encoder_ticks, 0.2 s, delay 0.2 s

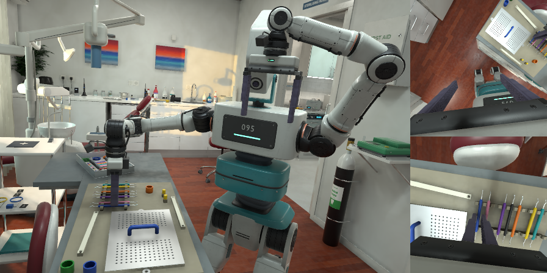R joints 60 65 -55 107 -100 100 82, 431 -352 39, 0 0 -100, -70 -71 0, 14. L joints 156 27 -103 95 -31 104 -112, 287 103 400, 0 0 -100, 0 -100 0, 128. Torso joints 368. Base. Camera 1075 347 497, -85 -48 -21, -50 86 9
2728,2787,1422,3262,911,3186,2976,14,3820,2359,873,3129,1699,3231,776,128,368,0,0,2048

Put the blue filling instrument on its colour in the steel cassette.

2712,2788,1416,3262,899,3167,2975,14,3820,2359,873,3129,1699,3231,776,128,368,0,0,2048
